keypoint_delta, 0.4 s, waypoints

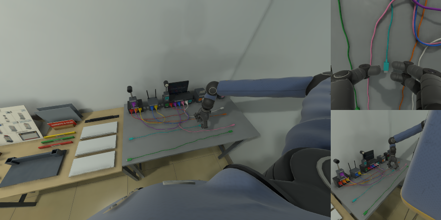R 295 792 510, 4 100 0, -21 1 98, 22, tips 0 -23 158, 15 22 160, -15 22 160. Base. Head -12 50. Camera 1617, 0 77 64, 100 0 0

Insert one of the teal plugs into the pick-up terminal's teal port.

R501539506500498497502500488t500503500i500496500m500495500 B500500500
